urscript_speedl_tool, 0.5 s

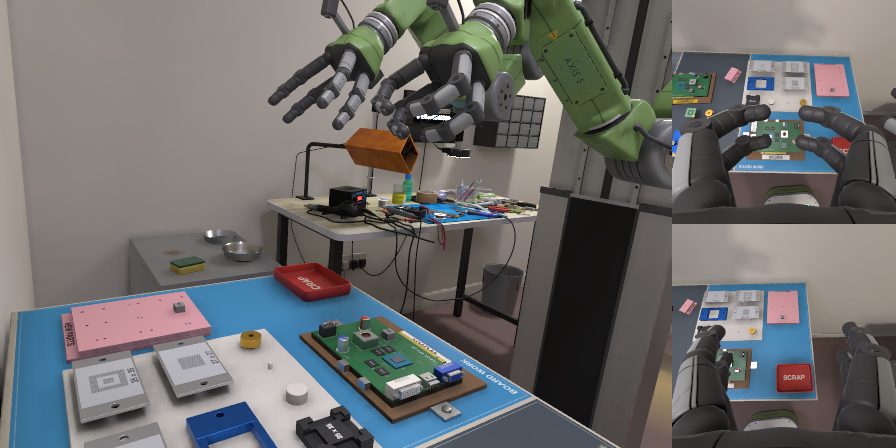R -43 -1 688, -60 71 -38, -54 0 84, 126, tips 18 -74 147, 18 74 147, -18 74 147, -18 -74 147. L 74 12 526, -60 71 -38, -53 0 85, 27, tips 18 22 131, 18 -21 131, -18 -21 131, -18 21 131. Base. Camera 289, 2 23 97, 100 -7 0

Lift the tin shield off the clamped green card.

speedl(in_tool([-0.040, -0.001, 0.041, 0.00, 0.00, 0.00]), a=5) # right
rq_move(0) # right
set_thumb([0.000, 0.000, 0.000]) # right
set_index([0.000, 0.000, 0.000]) # right
set_middle([0.000, 0.000, 0.000]) # right
set_ring([0.000, 0.000, 0.000]) # right
speedl(in_tool([-0.041, 0.000, 0.041, 0.00, 0.00, 0.00]), a=5) # left
rq_move(201) # left
set_thumb([0.000, 0.000, 0.000]) # left
set_index([0.000, 0.000, 0.000]) # left
set_middle([0.000, 0.000, 0.000]) # left
set_ring([0.000, 0.000, 0.000]) # left
set_base([0.000, 0.000, 0.000])
